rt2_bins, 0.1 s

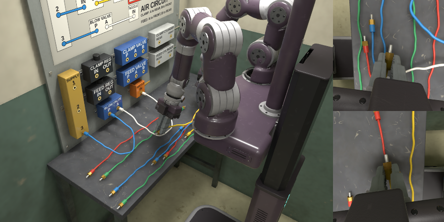R 320 -295 925, 12 -38 -92, -98 -17 -6, 13. L 319 101 924, 10 38 -92, 99 -17 3, 13. Base. Camera -219 857 1693, 45 -67 -59, -81 -58 3

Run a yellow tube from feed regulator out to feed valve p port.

0 131 134 136 130 124 140 255 131 130 136 125 126 115 255 128 128 128
